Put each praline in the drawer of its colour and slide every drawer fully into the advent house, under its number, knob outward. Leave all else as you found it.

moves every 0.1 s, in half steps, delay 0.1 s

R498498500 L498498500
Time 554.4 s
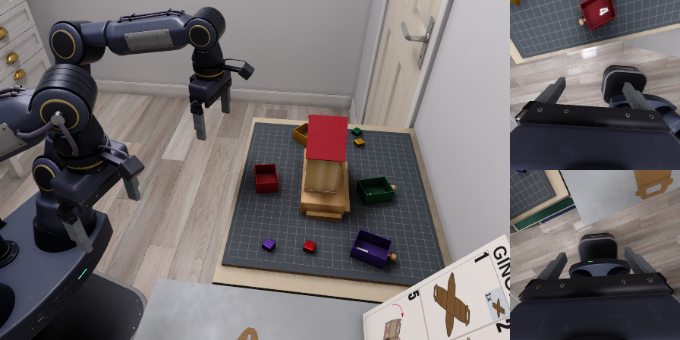C541 R441623360500600500459500409110e369594349 L475637448500600500459500409110e400592465

R498496500 L498494500
R498488500e500488500 L498486500e500488500
R496474499e498472498 L496474499e500474500
R496460499e498460498 L496460499e500460500
R498450498e502458500 L498450500e502456498
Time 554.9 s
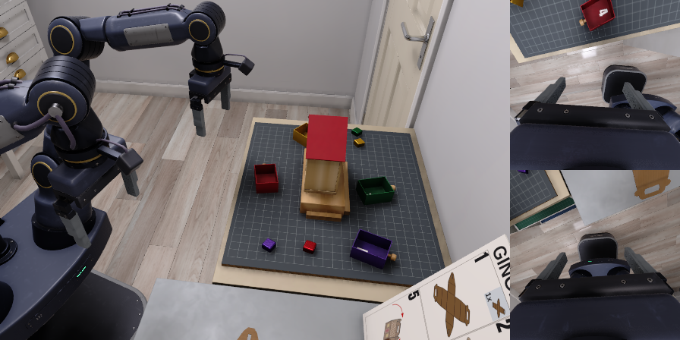C541 R441620360500600500459500409110e369592349 L475633448500600500459500409110e400590465

R498442498e508458503 L498442498e504454499
R498444500e506458503 L498444498e502456498
R496452499e502458500 L496450499e502456498
R496456499e500458500 L496454499e500456498
R496458499e500456500 L498458500e500458500
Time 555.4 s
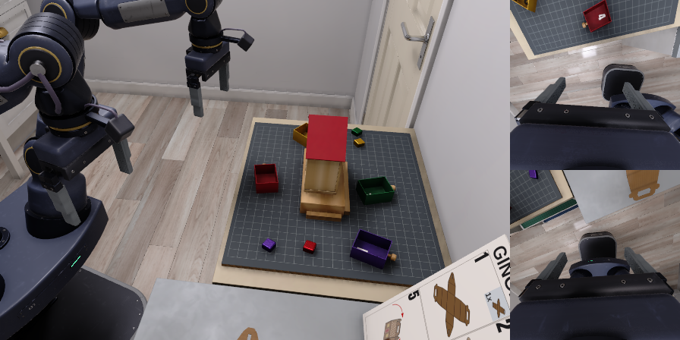C541 R441605360500600500459500409110e370578349 L475618448500600500459500409110e400576465

R498458500e500458500 L498458500e502458500
R498458500e502458500 L498458500e502458500
R498456498e502458500 L496456499e500458500
R496456497e500456500 L496456499e500456500
R496456499e500458500 L496454499e500456498
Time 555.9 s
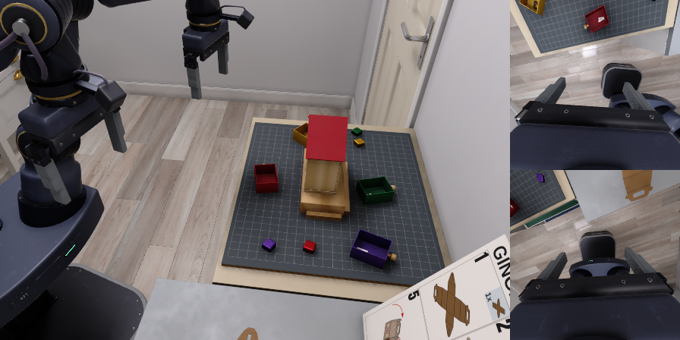C541 R441594360500600500459500409110e370567349 L475607448500600500459500409110e400565465

R498456500e500458500 L498454498e502458498
R498456500e502458500 L498456498e502458500
R498456500e500456498 L498456500e502456500
R496460499e498454498 L496460499e500456500
R496470497e494456497 L496470499e498458500
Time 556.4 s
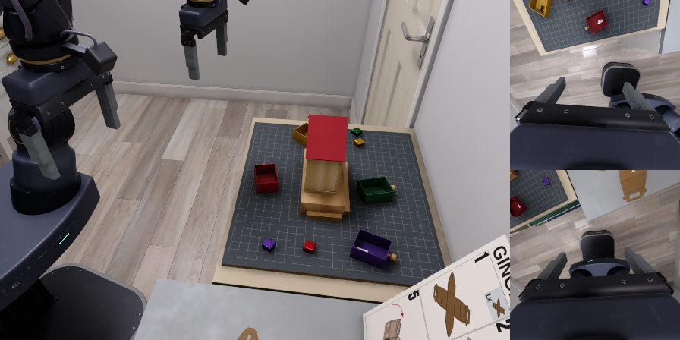C541 R441583360500600500459500409110e370555349 L475596448500600500459500409110e400553465

R496484499e496474497 L498482500e500474500
L498492500
hold
hold
hold
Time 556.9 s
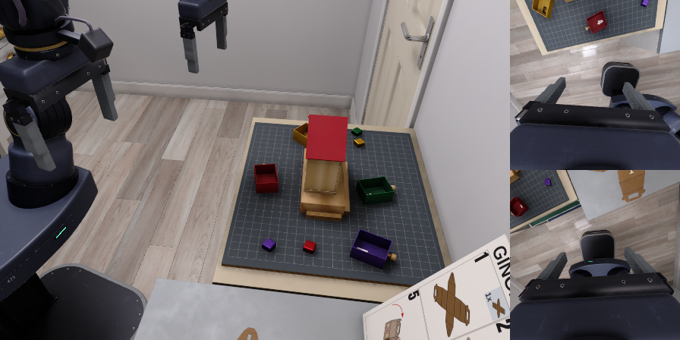C541 R441581360500600500459500409110e369552349 L475594448500600500459500409110e400550465

hold
B504506495
B512516487
R502498500 B521529478
B529538472
B534545466
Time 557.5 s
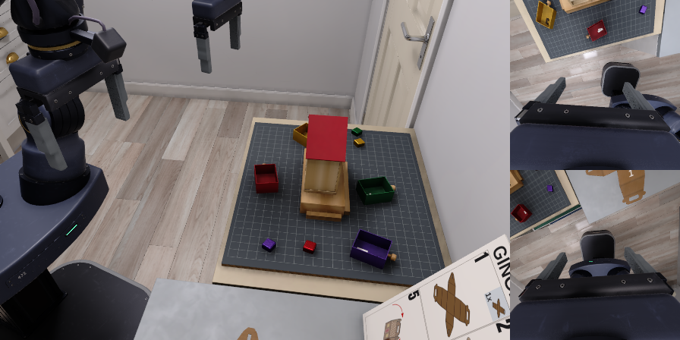C541 R447581360500600500455500411110e374552351 L485594446500600500455500411110e409550467

B538549462
B538550462
B537548463
B533543466
B526534473
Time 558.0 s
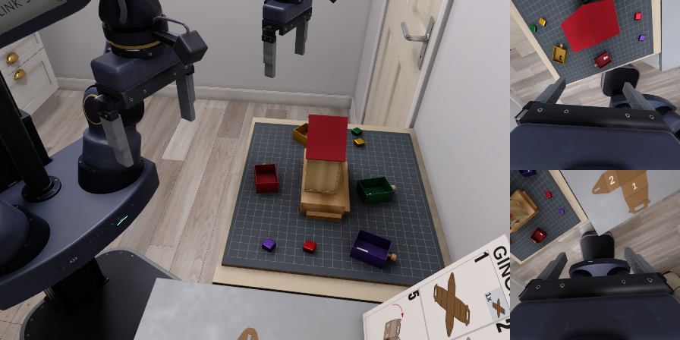C541 R471581360500600500442500418110e398552362 L521595440499600500442500418110e450550471

B518525481
B510514489
hold
hold
hold
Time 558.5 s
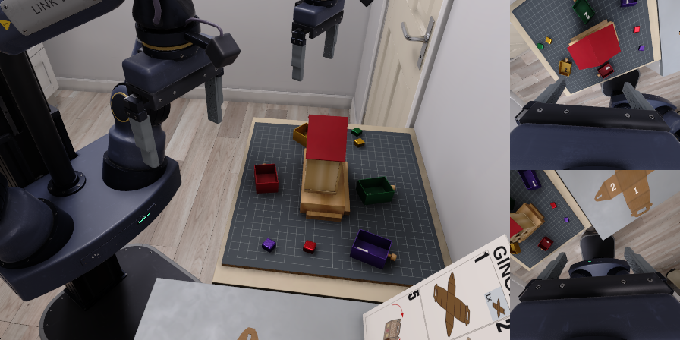C541 R476581359500600500439500421110e403551364 L529594437500600500439500420110e460550471

hold
hold
hold
hold
L495516479500500500460
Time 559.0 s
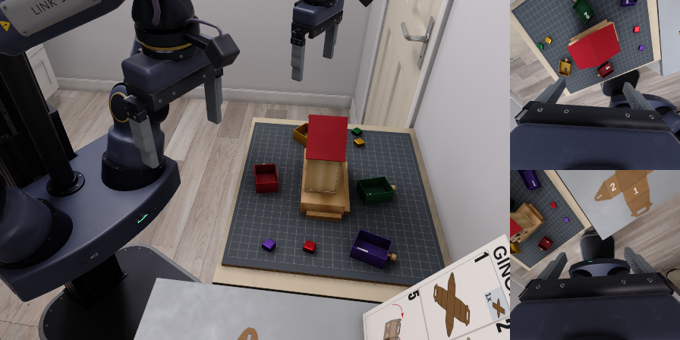C541 R476581359500600500439500421110e404552364 L529594437500600500439500420110e460550471

L493538456500498500460
L491560432500498500460
L489572419500496500500
L490580413500496500460
L492582414500494500460
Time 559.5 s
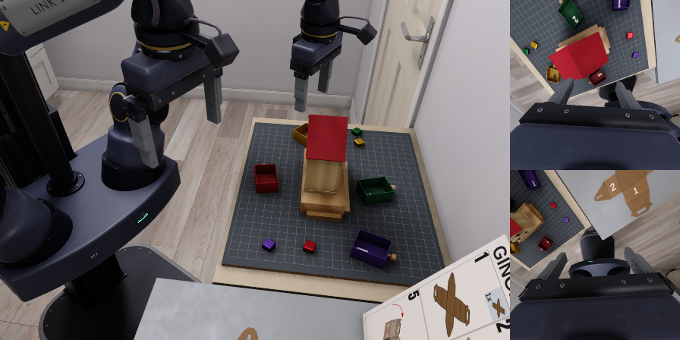C541 R476581359500600500439500421110e404552364 L528608423499600500441500419073e463551467

L494584418500492500471
L495586422500490500500
L496592424500488500500
L498594427500486500500
L500596429500486500500
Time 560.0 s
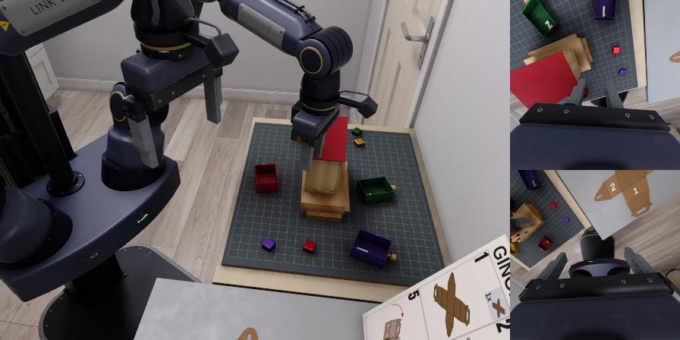C541 R476581359500600500439500421110e403552365 L528631402499600501448500414037e472554455

L499600433500488500500
L498600437498490498500
L499594445496490497500
L499582457498492498500
L500558474498494498500
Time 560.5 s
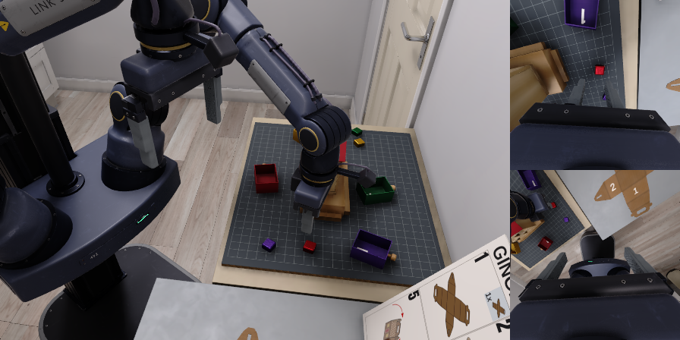C541 R476581359500600500439500421110e403552365 L528657385499600501458500409037e481563440

L500532488
L498508498
hold
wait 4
L496496501
hold
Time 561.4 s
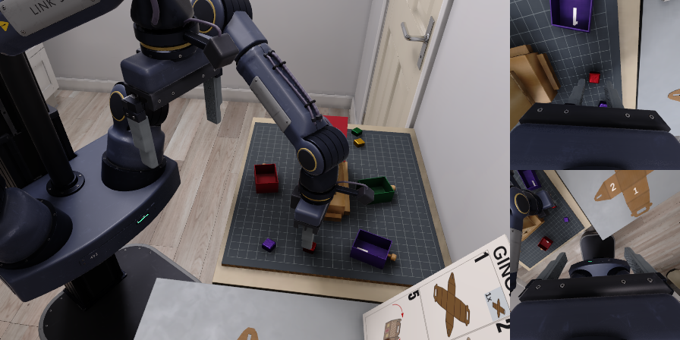C541 R476581359500600500439500421110e403552364 L528663383500600500459500409037e484567436

hold
hold
L500520500500502500500
L500540500500504500497
L500544502
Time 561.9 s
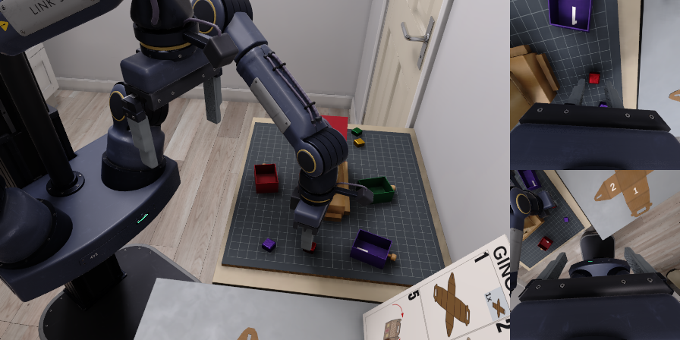C541 R476581359500600500439500421110e403552364 L528667383499600500458500409037e485568435

L500532502
L498518502
hold
hold
hold
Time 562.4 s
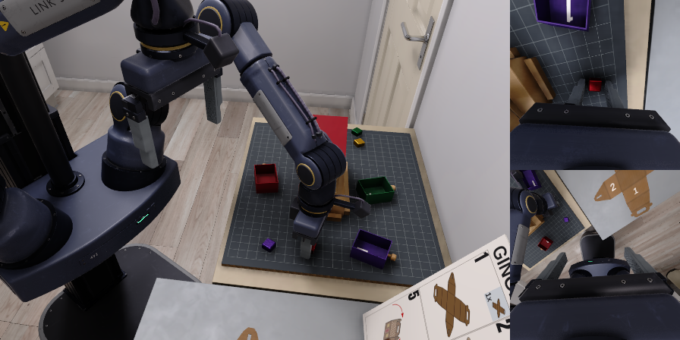C541 R476581359500600500439500421110e403552364 L528672383500600500458500409037e486570434

L498498500500500500497
hold
L498498500500500500497
hold
L498498500500500498497
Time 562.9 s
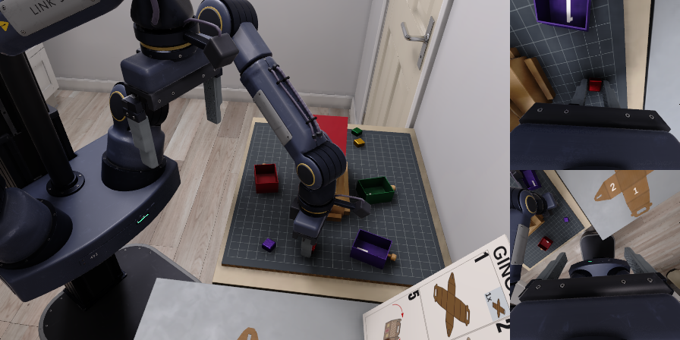C541 R476581359500600500439500421110e403552364 L528672383499600500458500409028e486570434

hold
L498498500500500500497
hold
hold
hold
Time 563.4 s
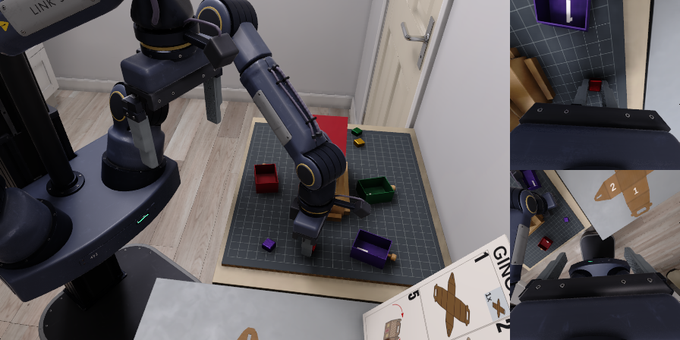C541 R476581359500600500439500421110e403552364 L528672383500600500458500409023e486570433

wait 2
L496478501
L493454507502498498500
L480430523505492497500
L464420545507486495500
L452424567505480493500
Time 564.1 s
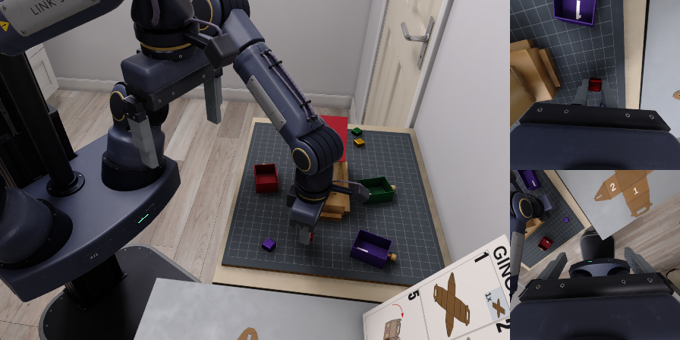C541 R476581359500600500439500421110e403552364 L526662386501600502461502408023e483565436

L447442584504476490500
L449462597499474492500
L453478602495474493500
L456494606494474497500
L459506609494472501500
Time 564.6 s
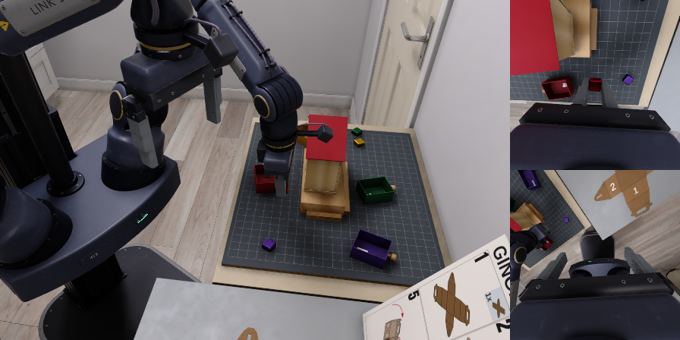C541 R476581359500600500439500421110e403552364 L513650409508600502482504402023e466551456

L466522608495470507500
L473534603496470512500
R498500500 L481540578498476510500
L488538547501484508500
L495522519
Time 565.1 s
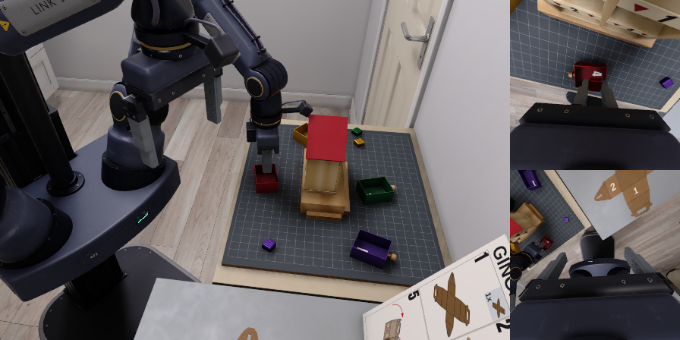C541 R476581359500600500439500421110e404552364 L506659434500600500507500400023e458549470

L497508508
hold
hold
L498526498
L500552498
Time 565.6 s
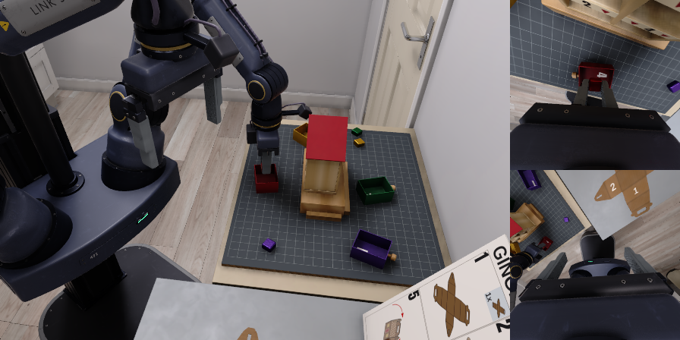C541 R476581359500600500439500421110e404552364 L506662435500600500508500400023e460550469

L500556500
L498540500498500500508
L496520499
hold
hold
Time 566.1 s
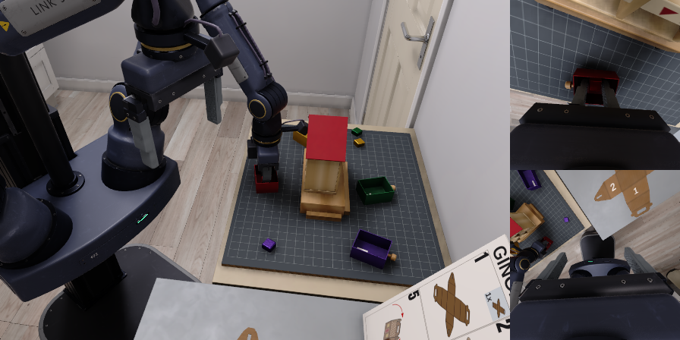C541 R476581359500600500439500421110e403552364 L506671435499600500508500400031e466552464

hold
hold
L498470500
L498442502500504500500
L499424506493522505500
L500424512488544510497
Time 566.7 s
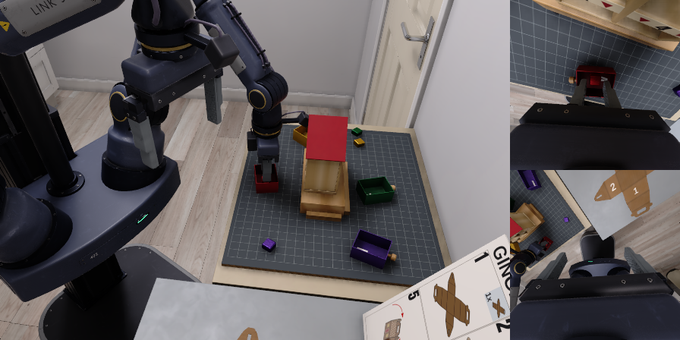C541 R476581359500600500439500421110e404552364 L506664435499600499505499400031e462550467

L503434519484566511500
L502452523482578509500
L504468525483588505500
L504482525486590498500
L499498528488592490500
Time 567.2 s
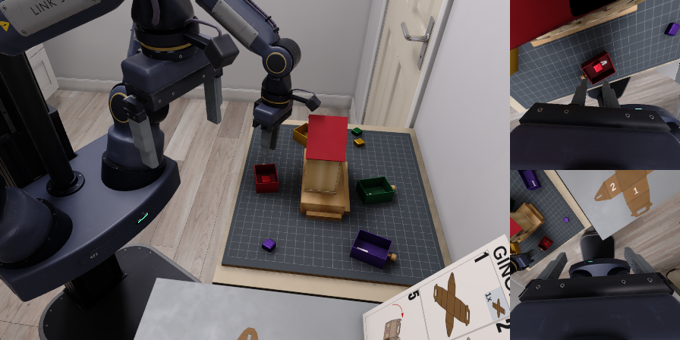C541 R476581359500600500439500421110e404552364 L507650441487599489438484423028e455549475

L495512530487592484500
L491528531484588475500
L487538528483576471500
L486544524484558473500
L489542516489536480500
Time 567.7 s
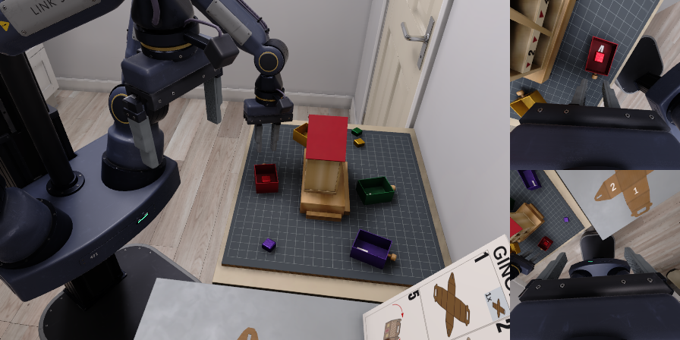C541 R476581360500600500439500421110e404552364 L506658448498598481401495484028e451549479

L494526509496518487500
hold
L498498500
L496498499500500500500
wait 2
L499520492
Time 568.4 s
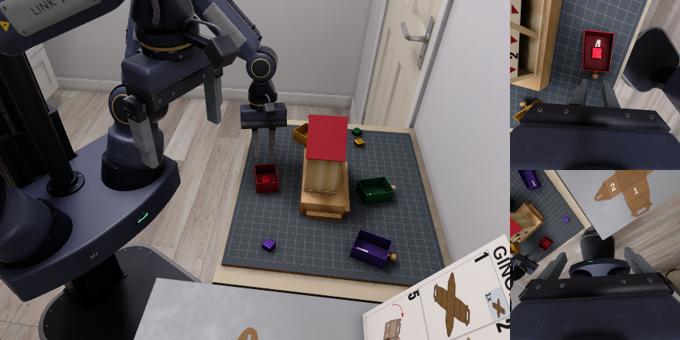C541 R476581359500600500439500421110e404552364 L505661449502598479400500492028e451549479

L498538486
L498542488
L499530494498500500495
L498516498
L498506500500500500495
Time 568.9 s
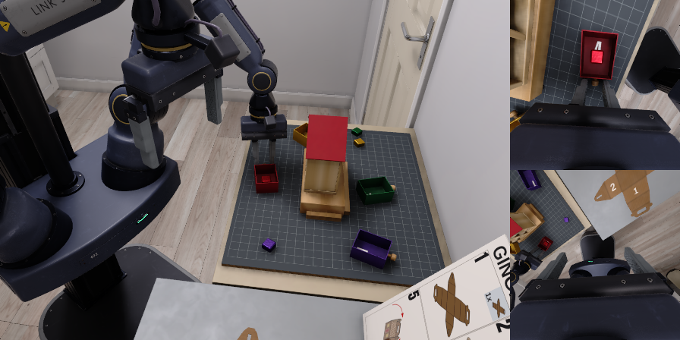C541 R476581359500600500439500421110e404552364 L505670447501598479400500492028e459551476

L498500500500500500495
L498498500500500500495
hold
L498498500500500500495
L498498500500500500495
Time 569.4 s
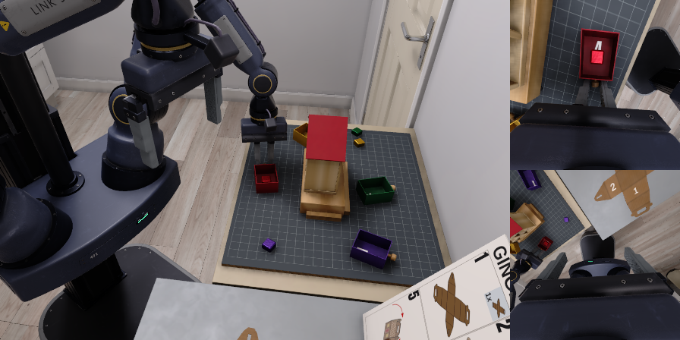C541 R476581359500600500439500421110e404552364 L505670447501598479400499492018e459551476

hold
L498498502500500498495
hold
L498498500500500500496
hold
L498498500500500500496
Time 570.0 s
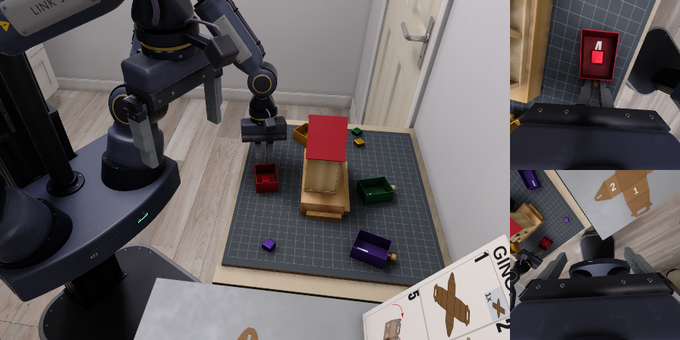C541 R476581359500600500439500421110e404552364 L505670447502598479400500492014e459551476

L498494500500500500504
L496478497500496500500
L495458491500488500500
L490448474500464500500
L485446457500440500500
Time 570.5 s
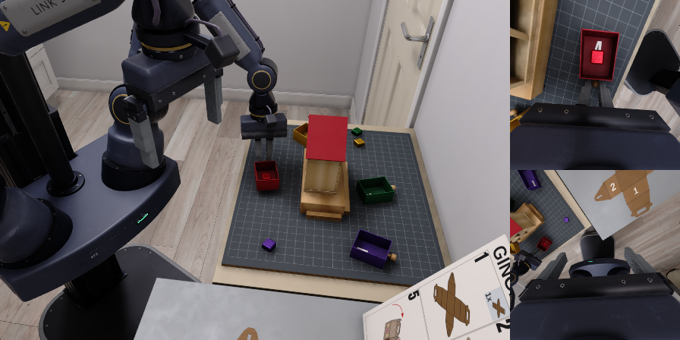C541 R476581359500600500439500421110e404552364 L505666446502598479401499489013e455550477

L479458446500430500500
L479470444500428500500
L484482451500424500500
L489490458498420500500
L493498466498418500500
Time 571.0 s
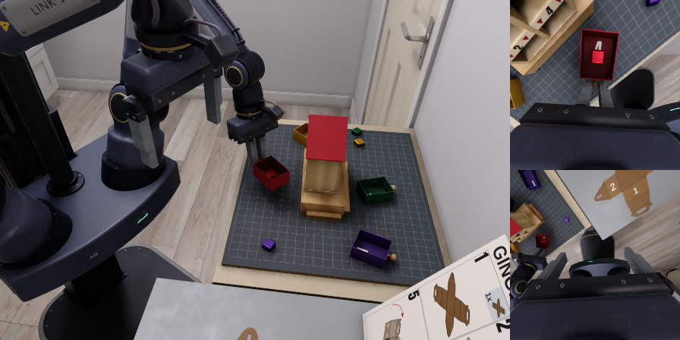C541 R476581359500600500439500421110e404552364 L501656433515598485429500430013e447548480

L502502478498416500500
L513506486500424500500
L526504490500444500500
L527502494500464500500
L516500499
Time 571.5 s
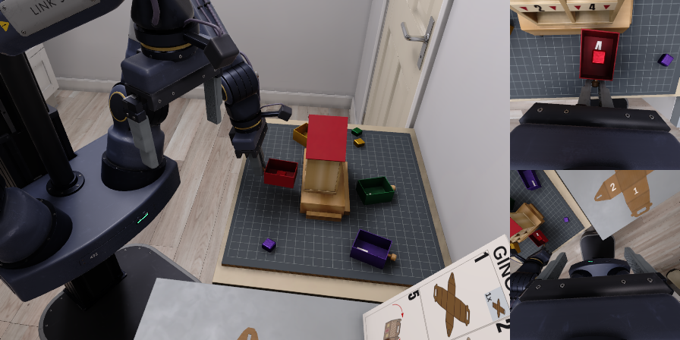C541 R476581359500600500439500421110e404552364 L504657428521598496479500402013e453548476

hold
hold
hold
L498498500500498500500
L502498498
L507498497
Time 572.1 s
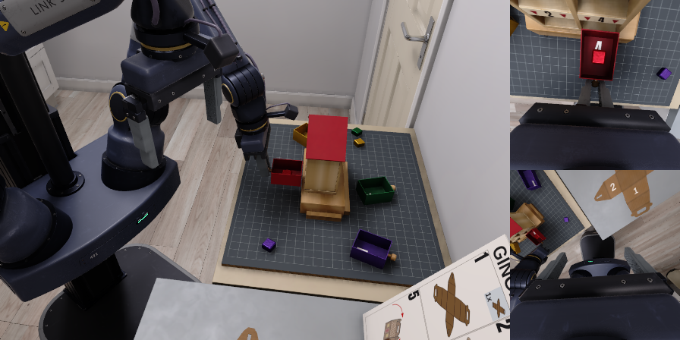C541 R476581359500600500439500421110e404552364 L506657428521598497487500401013e455549474

L509498497
L508498499
L508498499
L508498499
L506500499
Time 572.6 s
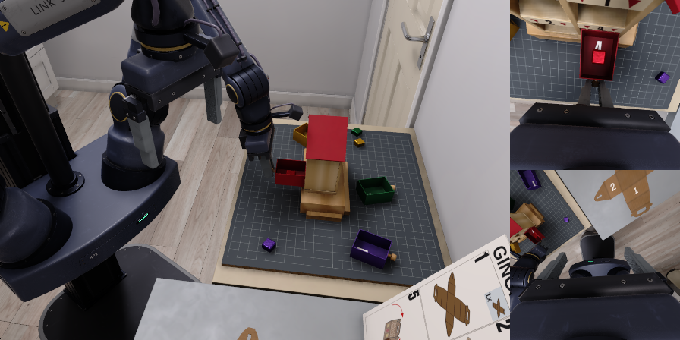C541 R476581359500600500439500421110e404552364 L509657428521598497487500401013e456549473

hold
L498498500
hold
L500498500
L519498497
L539498494
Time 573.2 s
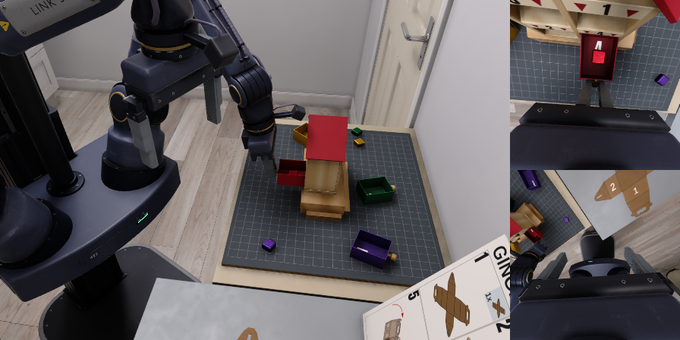C541 R476581359500600500439500421110e404552364 L510658428521598497487500401013e457549472

L552498493
L548500494500500498510
L529498497
hold
L498498500500500500500
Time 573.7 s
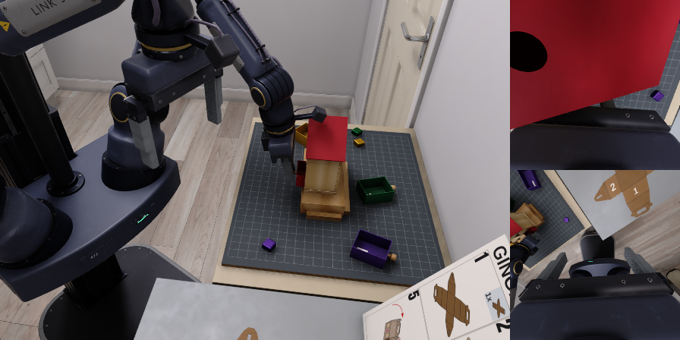C541 R476581359500600500439500421110e403552364 L521658426521598498487500401023e463551468

hold
L502500498499500494500
L509498497498500486500
L512498498497500481500
L511498498497500481500
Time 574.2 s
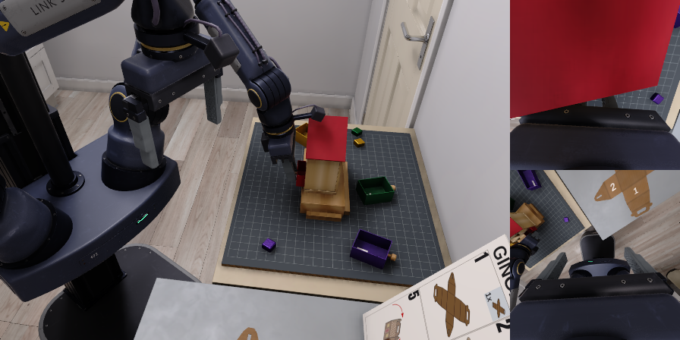C541 R476581359500600500439500421110e404552364 L522658426529596497487500401023e462550468

L512498498497500481500
L511498498497500481500
L512498498497500481500
L511498498497500483500
L507498497498500488500
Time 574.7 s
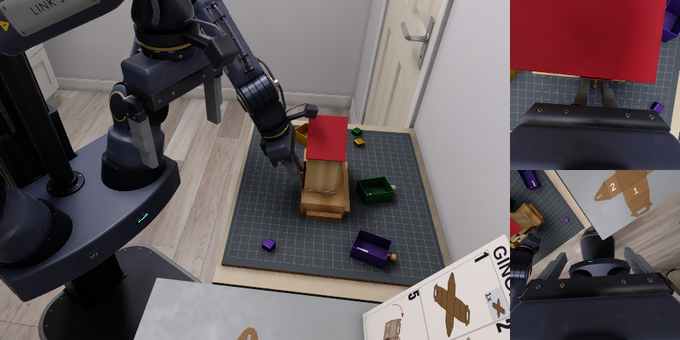C541 R476581359500600500439500421110e404552364 L526658425542590494487500401023e461550468

L502498498
hold
L500498500500500498500
hold
hold
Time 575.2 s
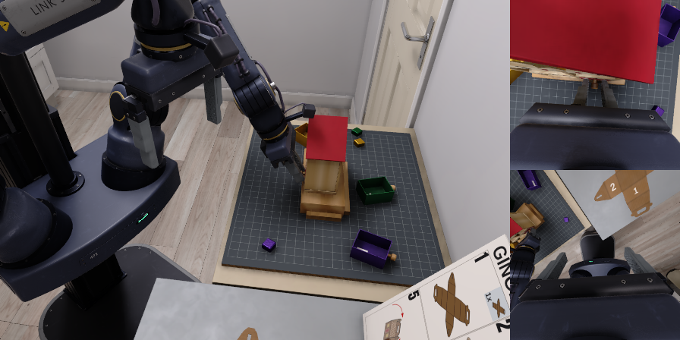C541 R476581359500600500439500421110e404552364 L527658425547588494487500401023e460550467

L473492506
L447484513500498502514
L437464538499494508500
L443446561495488515500
L461438585494484523500
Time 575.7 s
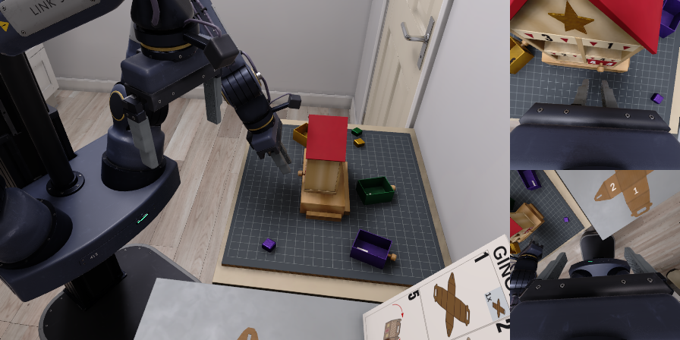C541 R476581359500600500439500421110e404552364 L516651432542591495492498400023e449548479

L482440596493480527500
L509450601491474529500
L531458603489470531500
L555474596489468529500
L571490585492470525500
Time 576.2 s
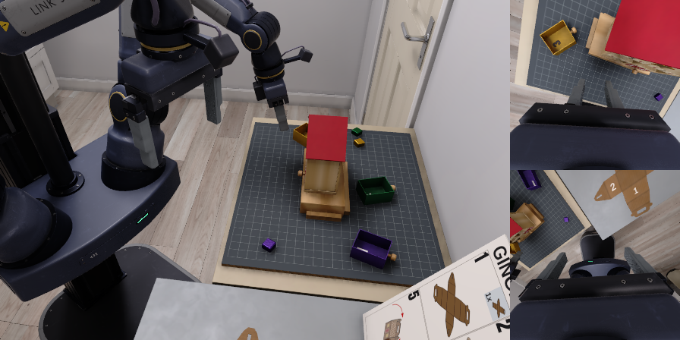C541 R476581359500600500439500421110e404552364 L520639458519598493516490402037e442548484

L585506573494472523500
L595518563497476520500
L601530549500480514500
L604536536502484511500
L606544522505488507500
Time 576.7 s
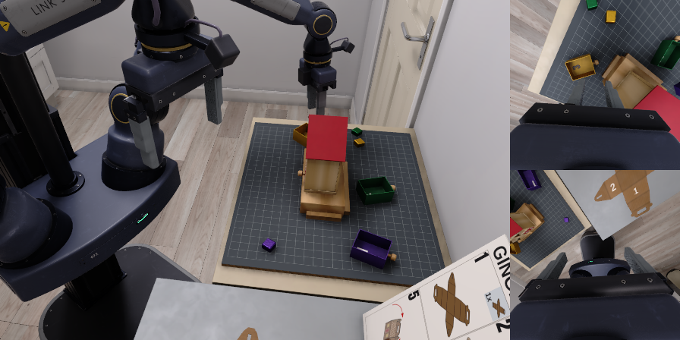C541 R476581359500600500439500421110e404552364 L542644472505600492536491407037e465552471

L604550509507492505500
L601558501508494503500
L594560496508496501500
L572556494506498499500
L548546494504500499500
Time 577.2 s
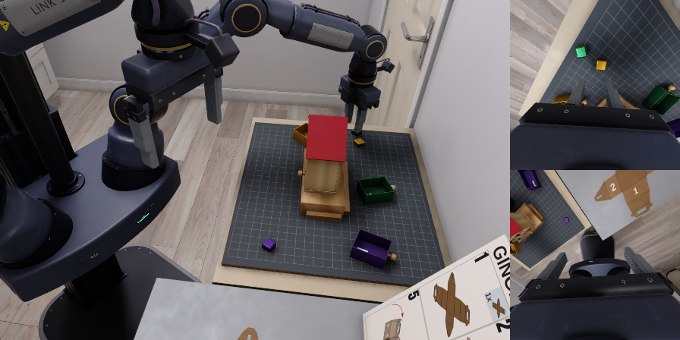C541 R476581359500600500439500421110e403552364 L568659474500600498542499409037e493572462

L521522495
L506506499502500498500
hold
hold
hold
hold
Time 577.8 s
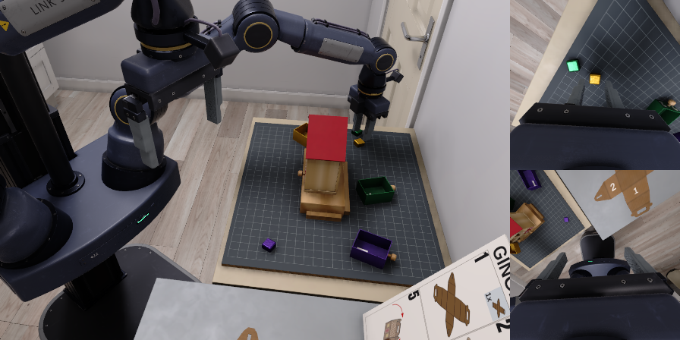C541 R476581359500600500439500421110e403552364 L573664474500600500542500409037e499580460

L496496497
L496494497
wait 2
L498498500
hold
L498510500
L496528501500502500500
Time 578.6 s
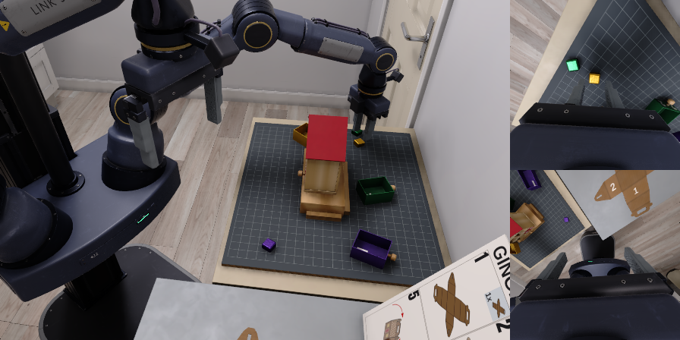C541 R476581359500600500439500421110e403552364 L573663473500600500542500409037e499580460

L496540501500502500497
L498536502
L498524500
L498508500500500500496
hold
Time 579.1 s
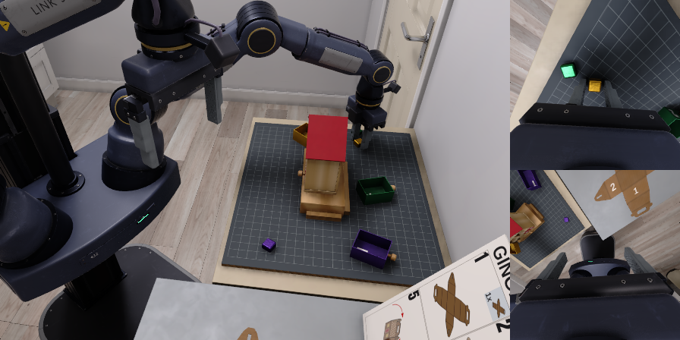C541 R476581359500600500439500421110e403552364 L573672473500600500541500409033e501583460

L498498500500500500497
hold
L498498500500500498497
hold
L496496499500500500497
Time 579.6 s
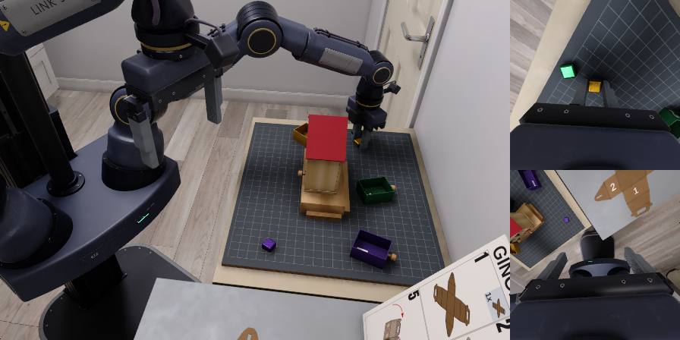C541 R476581359500600500439500421110e403552364 L573672473500600500541500409027e501583460

hold
L498498502500500500497
L496486501
L494464501498498500500
L477440506494492501500
